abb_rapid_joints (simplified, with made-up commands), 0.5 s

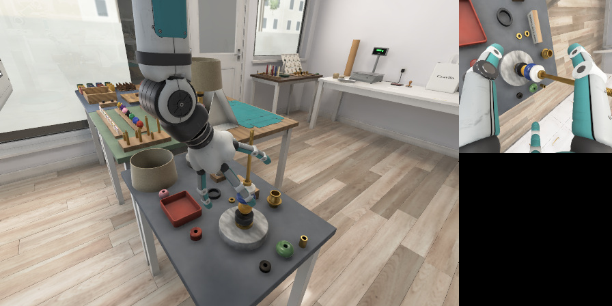R joints -7 44 137 0 -37 72, 508 54 235, 58 7 -81, 36 -92 18, 158, tips 0 -90 146, 86 -28 147, 53 72 147, -53 72 147, -86 -28 147. Torso joints 850. Base. Camera 241 -292 528, 53 71 -48, 81 -58 4
MoveAbsJ [-6.9,43.8,137.4,0.4,-37.1,71.9], v10, fine, tool0;
g_MoveTo 158.1;
Set_thumb [0.0,-90.0,146.5];
Set_index [86.1,-28.0,146.6];
Set_middle [52.7,72.2,146.8];
Set_ring [-52.6,72.5,146.7];
Set_little [-85.8,-27.7,146.6];
Set_torso [849.8];
Set_base [0.0,0.0,0.0];

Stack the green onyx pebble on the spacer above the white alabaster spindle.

MoveAbsJ [-1.6,45.1,143.7,0.1,-41.3,74.0], v150, fine, tool0;
g_MoveTo 130.4;
Set_thumb [0.0,-72.8,146.8];
Set_index [69.0,-22.4,146.9];
Set_middle [42.5,58.3,147.2];
Set_ring [-42.2,58.2,147.1];
Set_little [-68.9,-22.5,146.9];
